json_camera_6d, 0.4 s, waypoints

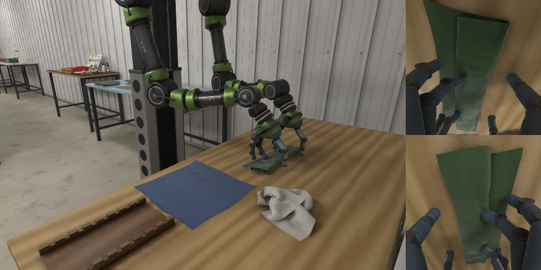R 237 84 914, 13 90 41, -73 -19 66, 80, tips 0 -59 145, 12 56 147, -12 20 147. L 327 54 996, -6 97 22, 73 19 -66, 79, tips 0 59 145, 12 -53 148, -12 -20 147. Base. Camera 1279, -1 -94 -34
{"right": {"position": [0.237, 0.084, 0.914], "rotation": [-0.675, 0.381, -0.632, -0.726, -0.194, 0.659], "gripper": 0.080, "thumb": [0.000, -0.059, 0.145], "index": [0.012, 0.056, 0.147], "middle": [-0.012, 0.020, 0.147]}, "left": {"position": [0.327, 0.054, 0.996], "rotation": [0.683, -0.123, 0.720, 0.728, 0.192, -0.658], "gripper": 0.079, "thumb": [0.000, 0.059, 0.145], "index": [0.012, -0.053, 0.148], "middle": [-0.012, -0.020, 0.147]}, "base": [0.000, 0.000, 0.000]}

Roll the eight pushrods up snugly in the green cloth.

{"right": {"position": [0.234, 0.073, 0.913], "rotation": [-0.675, 0.381, -0.632, -0.727, -0.193, 0.659], "gripper": 0.080, "thumb": [0.000, -0.059, 0.145], "index": [0.012, 0.055, 0.147], "middle": [-0.012, 0.020, 0.147]}, "left": {"position": [0.325, 0.042, 0.994], "rotation": [0.683, -0.122, 0.720, 0.728, 0.191, -0.659], "gripper": 0.078, "thumb": [0.000, 0.059, 0.145], "index": [0.012, -0.053, 0.148], "middle": [-0.012, -0.020, 0.146]}, "base": [0.000, 0.000, 0.000]}
